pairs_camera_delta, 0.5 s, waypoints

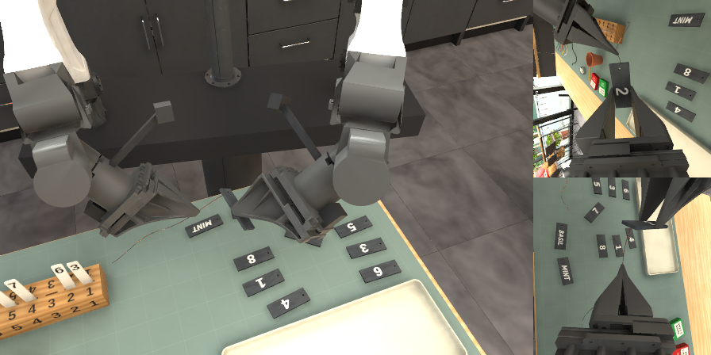R -110 47 610, 67 58 47, 15 51 -85, 0. L -32 42 581, -71 61 35, 48 5 88, 24. Camera 666, 0 -65 -76

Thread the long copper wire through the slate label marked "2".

L: position x=-7 y=+1 z=+2 rotation rx=+0.6 ry=-0.5 rz=-0.1 grip=-10
